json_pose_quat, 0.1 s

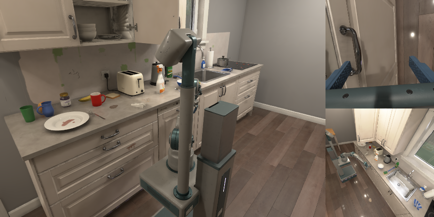R 455 -610 819, 36 -14 -92, -93 1 -37, 110. Base. Camera -464 672 1508, 64 -65 -40, -72 -70 -1
{"arm": {"position": [0.455, -0.610, 0.819], "rotation": [0.084, -0.678, 0.707, -0.180], "gripper": 0.110}, "base": [0.000, 0.000, 0.000]}

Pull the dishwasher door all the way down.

{"arm": {"position": [0.456, -0.610, 0.819], "rotation": [0.084, -0.679, 0.706, -0.181]}}
